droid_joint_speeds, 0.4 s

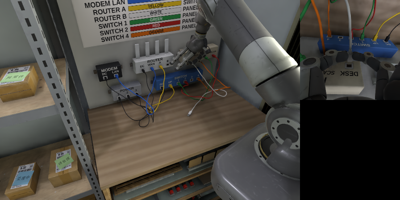R joints 8 55 -39 69 -117 -68 67, 719 -337 221, 22 -2 -98, 18 98 2, 7, tips 0 -16 157, 30 126 155, 0 14 160, -30 126 156. Torso joints 883. Base. Camera 2 438 711, 68 -44 -59, -56 -82 -4

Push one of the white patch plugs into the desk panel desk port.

[0.04, 0.07, 0.01, -0.14, 0.01, -0.07, 0.08, 1.00, 0.000, 0.000, 0.000, 0.000, 0.000, 0.000, 0.000, 0.000, 0.000, 0.000, 0.000, 0.000, 0.000, 0.000, 0.000, 0.000]
